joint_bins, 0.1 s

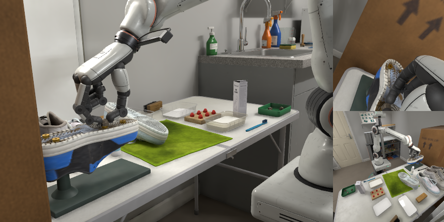R joints -35 4 106 22 52 -77, 453 407 857, 1 2 -100, 22 97 3, 2, tips 25 49 154, 26 81 157, 9 64 89, -14 61 80, -31 59 73. Torso joints 282. Base. Camera -164 844 1072, 66 -71 -24, -73 -68 -3

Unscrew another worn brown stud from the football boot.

131 138 116 125 153 95 0 128 128 128 128 128 128 128 128 128 128 128 128 128 128 128 128 128 128 128
